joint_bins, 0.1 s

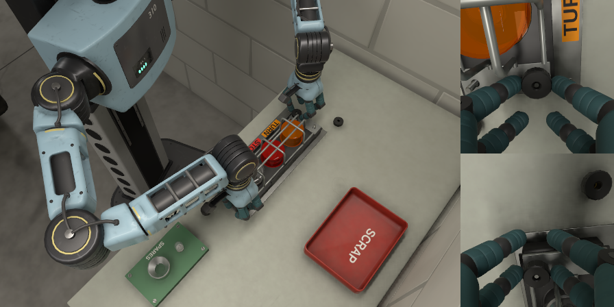R joints 76 57 -81 116 -98 91 82, 425 -203 48, 0 0 -100, -92 40 0, 16, tips 19 -17 131, 19 16 131, -19 20 131, -19 -21 131. L joints 88 35 -94 99 87 -85 41, 470 111 48, 0 0 -100, -92 40 0, 22, tips 19 18 132, 19 -20 132, -19 -16 131, -19 17 131. Torso joints 679. Base. Camera 596 -530 927, -24 44 -87, 91 40 -5

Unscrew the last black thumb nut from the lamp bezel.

128 126 127 124 128 127 82 0 128 133 126 128 120 124 128 120 124 128 136 124 127 129 128 132 127 128 175 11 128 123 125 128 136 123 128 136 123 128 120 123 129 128 128 128
